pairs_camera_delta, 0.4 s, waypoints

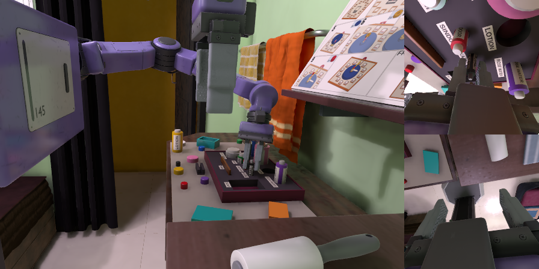R 12 -49 335, -4 97 25, 14 25 -96, 94. L 142 90 736, -17 98 -7, 93 13 -36, 21. Base. Camera 333, 4 -97 -25

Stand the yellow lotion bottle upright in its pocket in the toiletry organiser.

R: position x=+0 y=+0 z=+0 | L: position x=+0 y=-18 z=-4 | base forward=+0 left=+0 turn_left=+0.0
